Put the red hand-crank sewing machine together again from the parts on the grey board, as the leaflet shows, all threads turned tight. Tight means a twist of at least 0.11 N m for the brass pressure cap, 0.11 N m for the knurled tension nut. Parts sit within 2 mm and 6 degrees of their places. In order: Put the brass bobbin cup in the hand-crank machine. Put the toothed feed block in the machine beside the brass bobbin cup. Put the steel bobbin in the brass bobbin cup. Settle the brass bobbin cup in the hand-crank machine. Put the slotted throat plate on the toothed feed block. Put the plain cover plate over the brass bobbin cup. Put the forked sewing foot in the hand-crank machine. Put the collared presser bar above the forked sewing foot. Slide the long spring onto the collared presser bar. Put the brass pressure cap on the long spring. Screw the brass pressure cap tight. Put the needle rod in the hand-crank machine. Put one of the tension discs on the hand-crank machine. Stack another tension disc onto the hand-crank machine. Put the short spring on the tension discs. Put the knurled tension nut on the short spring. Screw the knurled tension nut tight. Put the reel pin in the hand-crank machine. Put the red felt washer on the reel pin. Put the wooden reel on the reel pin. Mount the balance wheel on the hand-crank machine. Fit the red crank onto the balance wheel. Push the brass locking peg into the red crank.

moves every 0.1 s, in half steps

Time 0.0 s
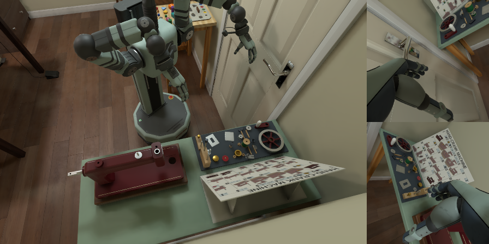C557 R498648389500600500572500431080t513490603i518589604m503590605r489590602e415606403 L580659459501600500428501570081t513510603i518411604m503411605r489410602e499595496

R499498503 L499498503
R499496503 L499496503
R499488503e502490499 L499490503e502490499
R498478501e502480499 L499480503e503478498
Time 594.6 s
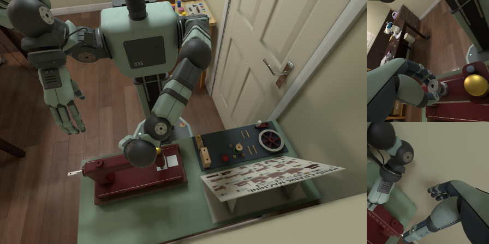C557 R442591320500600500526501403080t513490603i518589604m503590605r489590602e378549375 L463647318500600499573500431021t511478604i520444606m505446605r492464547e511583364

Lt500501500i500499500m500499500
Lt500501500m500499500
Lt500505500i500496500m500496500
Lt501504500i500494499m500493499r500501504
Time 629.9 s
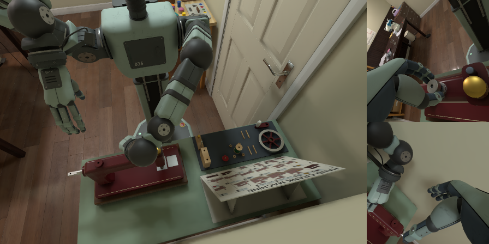C557 R442591320500600501526501403080t513490603i518589604m503590605r489590602e378549376 L464648318501600499575499433029t515482604i520440605m505439606r491465548e512583364

Lr500502506
L501498504498498501500t498501500r500501505
L501498504498482501500r500500504
L502498503500460500500
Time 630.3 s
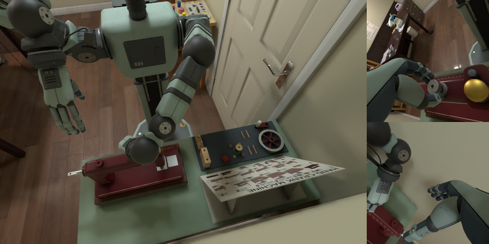C557 R442591320500600501526501403080t513490603i518589604m503590605r489590602e378549376 L463648318501600499581499441031t513482604i520439605m505439606r491466554e513582365

L502498503500438500500
L502498503500422500500
L502496503498416501500e560466522
L502498503498414501500
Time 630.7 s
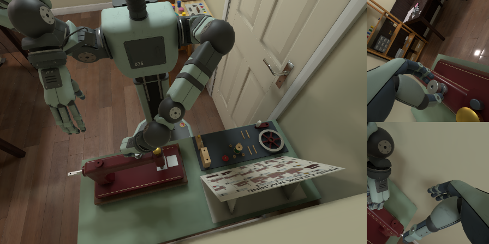C557 R442591321500600501526501403080t513490603i518589604m503590605r489590602e378549376 L463648318501600499600499497031t513483604i520439605m505439606r491466555e525573369

L502498503498414501500
L501498502498416501500
L499498503498414501500
L499498503500414500500
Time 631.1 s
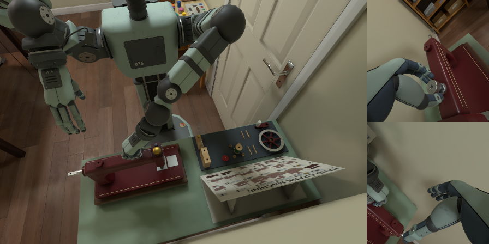C557 R442591321500600501526501403080t513490603i518589604m503590605r489590602e378549376 L463648319501600499581500559031t513483604i520439605m505439606r491466555e531567374

L501498502500412500500
L500498500498414501500
L501498502498414501500
L501500502500414500500e422494499
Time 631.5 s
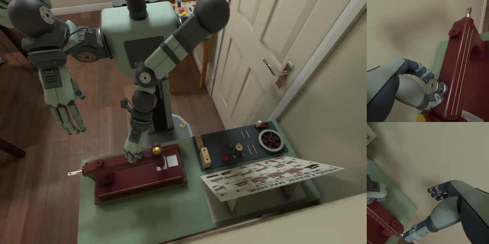C557 R442591321500600501526501403080t513490603i518589604m503590605r489590602e378549375 L464648318500600499528501596031t513483604i520439605m505439606r491466555e520561376

L499500503500426500500
L499500503498440501500
L501498502498464501500
L502498503500486500500
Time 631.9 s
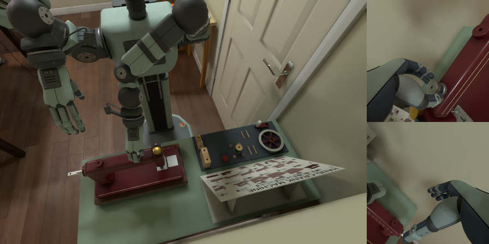C557 R442591320500600501526501403080t513490603i518589604m503590605r489590602e378549375 L463648318500600499491501600031t513483604i520439605m505439606r491466555e507562376

hold
hold
L501500502t500499500m500502500
L500500500502502499500t500496500i500504500m500505500
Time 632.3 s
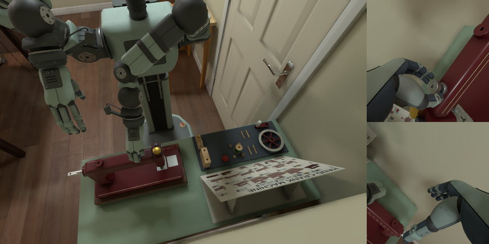C557 R442591321500600501526501403080t513490603i518589604m503590605r489590602e379549375 L463648318500600499490501600030t513482604i520439605m505440606r491466555e507562376

Lm500506500
L502498503t499496500i500504500m500506500
Lt499496500i500505500m500506499
Lm500501499
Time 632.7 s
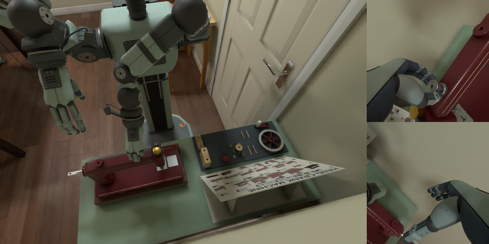C557 R442591320500600501526501403080t513490603i518589604m503590605r489590602e378549375 L463648318501600500491500600021t513478604i520444605m505445606r491466555e507562376

L502498503500510500500t500501500i500505500
L502498503500522500500t500497500i500501500m500503499
L502498503500530500500t501490498i499504499m500507498r500500499
L502498503500538500500t501485496i499505498m500508498r500500497
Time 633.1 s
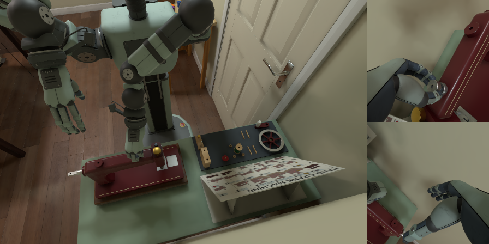C557 R442591320500600500526501403080t513490603i518589604m503590605r489590602e378549375 L463648318501600500509500600019t514478605i520446606m506446605r491466554e511561376

L502498503498540501500t500486496i499506498
L501498504498540501500t498485496i499507498m499508498
L499498503500542500500t497484495i499509498m499509497r500500498
L499498503500542500500t497482494i499510497r500500498
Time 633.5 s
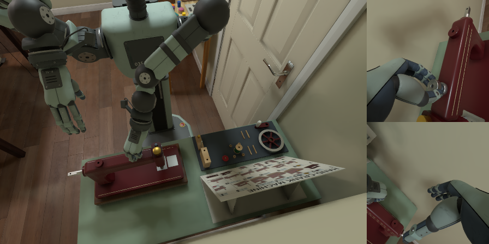C557 R442591320500600501526501403080t513490603i518589604m503590605r489590602e378549375 L464648318501600499540500592018t516477605i520446606m505447605r491466551e520561376

L499498503501540502500t497480493i499511497m500510496r500500498
L499498503501542502500t496480493m500509496r500499498
L499498506500542500500r500499498
L499498506500542500500r500499498e526518492
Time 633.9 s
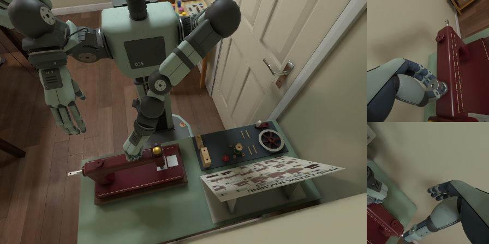C557 R442591320500600501526501403080t513490603i518589604m503590605r489590602e378549375 L464648318501600499566500575017t515476604i520445606m504448605r491465549e527563376

L499498506500542500500
L499498506500540500500
L499498506502540499500t496481493i499512496r500499499
L499498506502542499500
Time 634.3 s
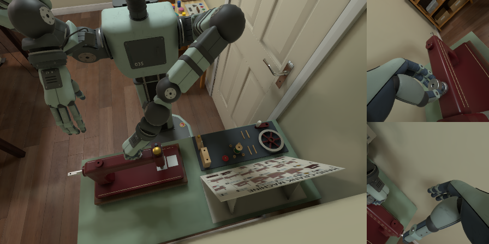C557 R442591320500600501526501403080t513490603i518589604m503590605r489590602e378549376 L464648318501600499586499551016t515476604i520445606m504449605r491464548e530566374

L497498507500544500500
L498498508500542500500
L498498508502542499500t495481493i498512496m501506497
L498498508503542501500
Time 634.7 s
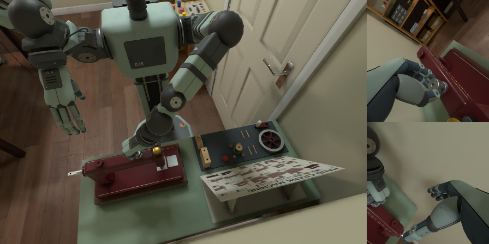C557 R442591320500600501526501403080t513490603i518589604m503590605r489590602e378549376 L464648317501600499597499522016t515476604i521445606m504449605r491464547e529569372

L498498508503542501500
L498498508502542499500
L497498509500532500500t493482493i498514495
L498498511500520500500
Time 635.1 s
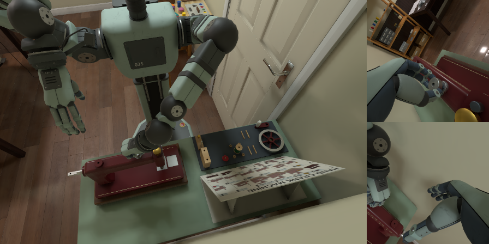C557 R442591320500600501526501403080t513490603i518589604m503590605r489590602e378549376 L464648317500600498600500497016t516476604i521444606m504450605r491464547e527572370

L498498511502516499500
L499498510502516499500
L499498513502516499500
L502498513502516499500t501484495i497514496m501504499
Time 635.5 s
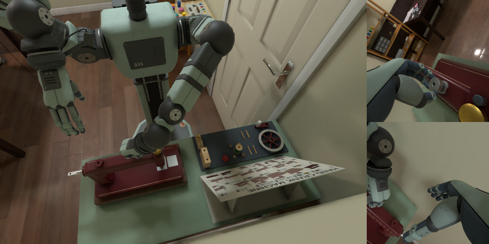C557 R442591320500600501526501403080t513490603i518589604m503590605r489590602e378549376 L463648317501600498599499486012t508473603i521445605m505452604r491464547e525573369

L502498513502526499500
L502498513503538498500t503484495i497515495
L504498514503542498500t509486496i498512497m500506497
L506498516502542499500i498513496
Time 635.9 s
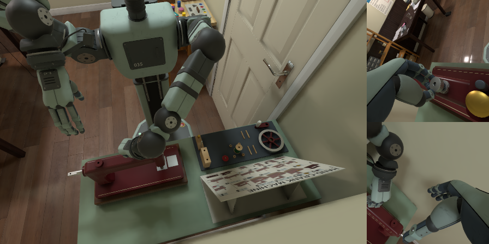C557 R441591320500600501526501403080t513490603i518589604m503590605r489590602e378549376 L463648317500600498592499460005t506469602i520446606m505456603r491464547e520577367

L507498514502542499500
L507498514503540498500t507485495i498514496
L508498516503534498500m500501500
L510500515503526498500
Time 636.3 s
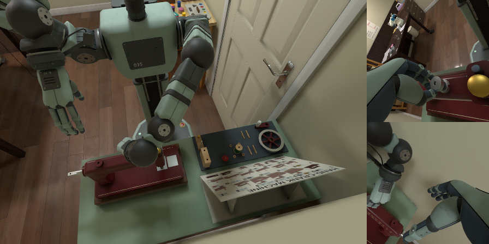C557 R441591320500600501526501403080t513490603i518589604m503590605r489590602e378549376 L462648317500600499577499436006t508470603i519445606m505458603r491464547e513582364

L510500515501516497500
Lt503483494m500499500
hold
L510500515503500498500t506484494m500502498
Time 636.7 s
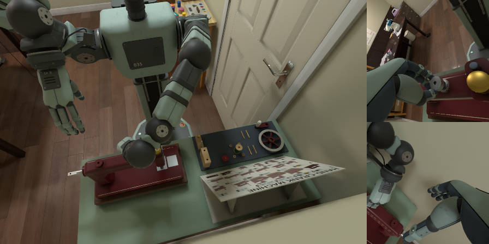C557 R441591320500600501526501403080t513490603i518589604m503590605r489590602e379549376 L462648317500600498574499433006t507470603i519444606m505457603r491464547e512583364

hold
L504498507498500501500
hold
L507498510
